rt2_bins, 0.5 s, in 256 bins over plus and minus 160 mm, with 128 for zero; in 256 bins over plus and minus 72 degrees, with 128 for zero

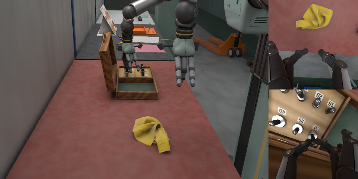R 643 -171 94, -2 5 -100, -49 87 5, 8, tips 0 -14 144, 23 82 144, 0 12 146, -23 78 145. L 450 420 258, 0 0 -100, 0 -100 0, 28, tips 0 24 145, 23 -101 131, 0 -22 147, -23 -101 131. Base. Camera 654 1370 611, -3 -92 -40, -100 2 2

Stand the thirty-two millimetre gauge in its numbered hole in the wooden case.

0 128 128 125 128 128 128 255 128 128 128 128 128 128 128 128 128 128 128 128 128 128 128 128 128 128 198 128 128 128 128 128 128 128 128 128 128 128 128 128 128 128
